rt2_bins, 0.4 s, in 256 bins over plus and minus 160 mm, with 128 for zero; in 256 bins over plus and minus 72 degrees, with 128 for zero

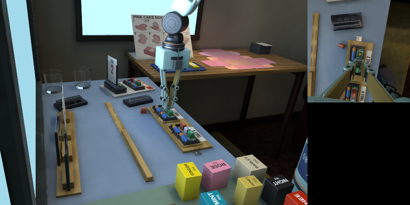R 628 -302 929, 0 0 -100, -95 -32 0, 15. Base. Camera 771 753 1402, -7 -91 -41, -100 5 7

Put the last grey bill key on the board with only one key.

0 128 128 121 128 128 128 235 128 128 128
